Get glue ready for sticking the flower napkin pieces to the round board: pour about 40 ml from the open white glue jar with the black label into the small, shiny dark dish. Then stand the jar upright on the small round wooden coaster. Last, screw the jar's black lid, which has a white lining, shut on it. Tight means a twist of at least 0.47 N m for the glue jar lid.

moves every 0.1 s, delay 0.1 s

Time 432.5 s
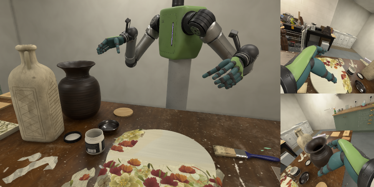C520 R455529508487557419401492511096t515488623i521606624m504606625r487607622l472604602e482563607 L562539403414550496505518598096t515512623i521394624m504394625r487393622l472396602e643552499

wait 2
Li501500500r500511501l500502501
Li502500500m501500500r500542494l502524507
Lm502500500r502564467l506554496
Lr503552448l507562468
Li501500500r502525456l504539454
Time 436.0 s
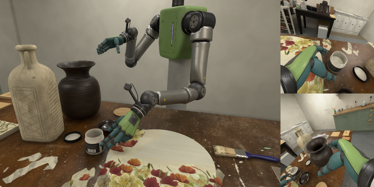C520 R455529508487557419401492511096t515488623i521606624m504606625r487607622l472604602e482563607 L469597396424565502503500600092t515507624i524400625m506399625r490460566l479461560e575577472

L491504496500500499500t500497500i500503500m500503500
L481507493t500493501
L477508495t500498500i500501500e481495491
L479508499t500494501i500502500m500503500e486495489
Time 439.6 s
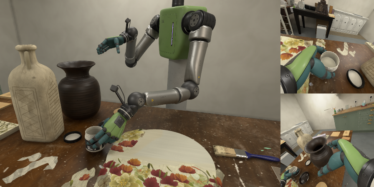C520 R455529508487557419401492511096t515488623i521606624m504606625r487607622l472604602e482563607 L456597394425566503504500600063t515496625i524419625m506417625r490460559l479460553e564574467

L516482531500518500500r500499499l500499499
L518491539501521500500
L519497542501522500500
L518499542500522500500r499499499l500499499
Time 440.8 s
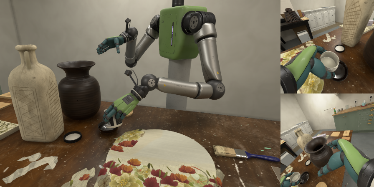C520 R455529508487557419401492511096t515488623i521606624m504606625r487607622l472604602e482563607 L469589422453586518554511584063t515496625i524419625m506417625r490458556l478458551e588568451

L499499501485501489500
L499500501487501490500
L499500501489500491500
L499501501490500492500
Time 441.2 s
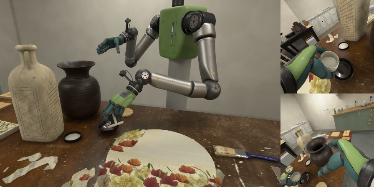C520 R455529508487557419401492511096t515488623i521606624m504606625r487607622l472604602e482563607 L470589421469595498557520580063t515496625i524419625m506417625r490458556l478458551e583568450

L500501501494500495500
hold
L500499500
hold
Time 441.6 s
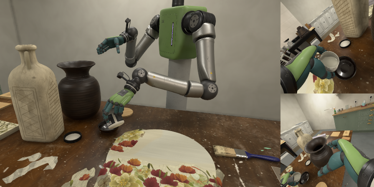C520 R455529508487557419401492511096t515488623i521606624m504606625r487607622l472604602e482563607 L470590421476597489558523578063t516496625i524419625m506417625r490458556l478458551e580568450

hold
hold
hold
hold
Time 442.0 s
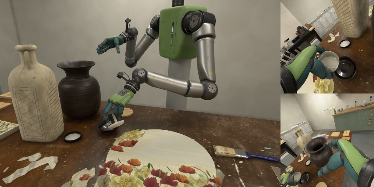C520 R455529508487557419401492511096t515488623i521606624m504606625r487607622l472604602e482563607 L470589421476597489558523578063t516496625i524419625m506417625r490458556l478458551e580568450

hold
hold
L499501499494500496500
L498503498488501492500
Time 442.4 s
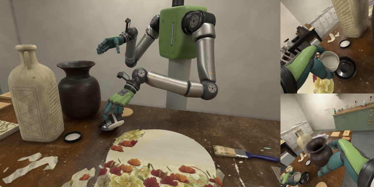C520 R455529508487557419401492511096t515488623i521606624m504606625r487607622l472604602e482563607 L470589421476597489558523578063t516496625i524419625m506417625r490458556l478458551e580568450

L496503498486501490500
L497504499487500489500
L497505500487500489500
L497505501487500490500
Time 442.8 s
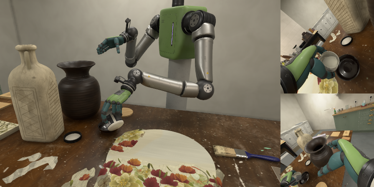C520 R455529508487557419401492511096t515488623i521606624m504606625r487607622l472604602e482563607 L469591420490595472562528573063t516496625i524419625m506417625r490458556l478458551e575568450

L497504502487500490500e486499500
L497503503487500490500
L498501502492500494500
hold
